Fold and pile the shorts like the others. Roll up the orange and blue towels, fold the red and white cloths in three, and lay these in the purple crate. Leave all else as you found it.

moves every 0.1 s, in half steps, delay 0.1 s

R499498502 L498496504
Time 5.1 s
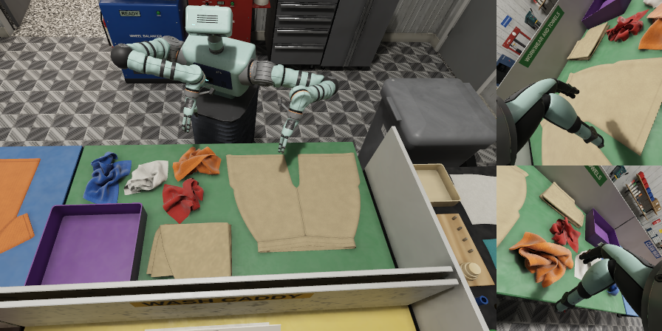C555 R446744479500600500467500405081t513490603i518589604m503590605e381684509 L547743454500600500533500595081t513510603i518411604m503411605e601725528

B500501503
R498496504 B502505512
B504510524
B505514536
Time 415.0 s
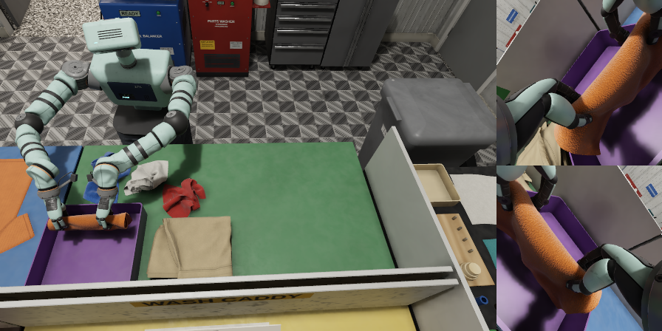C555 R346756362500600496522496403019t513523605i517555606m503555606e297721447 L384756364500600496509504600019t513476605i518446606m503444605e440705442

R501538498507500499500 L501536498506500501500
R502534501509500500500 L501534503511502501500
R501528507513500501500 L500528509513500500500
R499524517517500501500 L500526518517500501500
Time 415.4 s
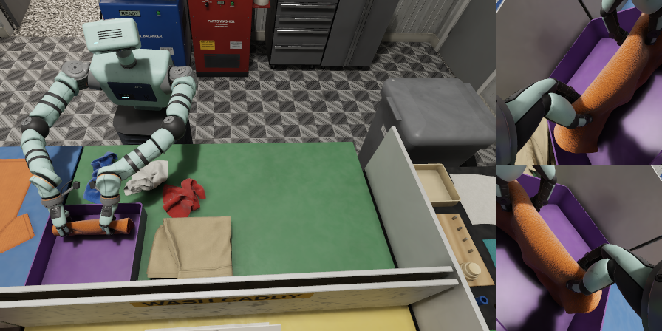C555 R347765361500600502522502403019t513523605i517555606m503555606e301724446 L384765364500600503509497600019t513476605i518446606m503444605e437711442

R500522524519500502500 L501522522519500502500
R501520527521500503500 L501520525519500502500
R499516526520500500500 L499516526520500500500
R500514524520500500500 L500514524520500500500
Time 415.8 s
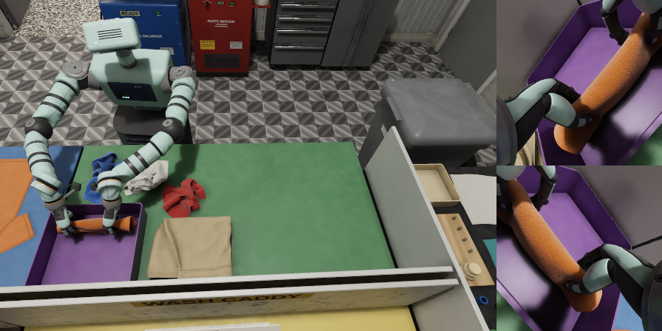C555 R346771366499599517522517404019t513523605i517555606m503555606e304726446 L384771368499599517509483598019t513476605i518446606m503444605e435714441

R499512522517500501500 L500512524517500501500
R501508521517500501500 L501510522515500501500
R501508521515500501500 L501510521515500501500
R500510520514500502500 L500510518515500501500
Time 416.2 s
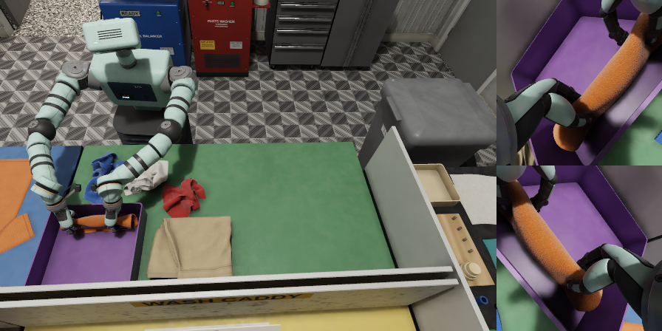C555 R346774370498595530522530407019t513523605i517555606m503555606e307726445 L383774373498595530509470595019t513476605i518446606m503444605e433717441

R499514517513500501500 L501512516513500501500
R500514513511500501500 L502514514511500501500
R499510511508500502500 L501510512
L501502507503500499500
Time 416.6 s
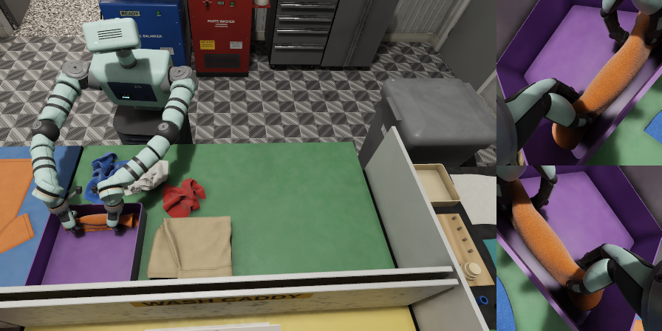C555 R346777373498592539522538410019t513523605i517554606m503555606e311727445 L383777376497592539509462592019t513476605i518446606m503444605e429720442

hold
hold
hold
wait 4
R501496503498500499500 L501496503497500501500
